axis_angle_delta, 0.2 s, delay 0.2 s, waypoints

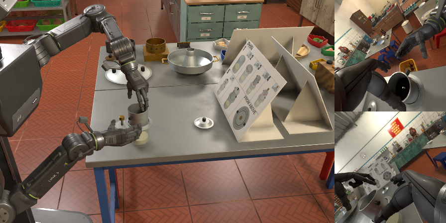R 461 35 155, 19 97 -12, 98 -19 0, 81, tips 13 -10 103, 18 89 104, 3 90 105, -11 90 102, -24 88 86. L 479 134 187, 1 2 -100, -71 71 1, 81, tips 12 11 103, 20 -89 104, 6 -89 105, -8 -35 51, -18 -34 46. Base. Camera 726 -898 836, -11 83 -55, 99 13 0

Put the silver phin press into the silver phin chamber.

right position: -2.1 0.7 -0.1; rotation: -0.01 0.01 -1.00 12.6; thumb: 0.0 0.0 0.0; index: 0.0 0.0 0.0; middle: 0.0 0.0 0.0; ring: 0.0 0.0 0.0; little: 0.0 0.0 0.0
left position: 0.0 0.0 0.6; thumb: 0.0 -0.1 0.1; index: 0.0 0.0 0.0; middle: 0.0 0.0 0.0; ring: 0.0 0.0 0.3; little: 0.1 0.1 0.2
base: 0.0 0.0 0.0
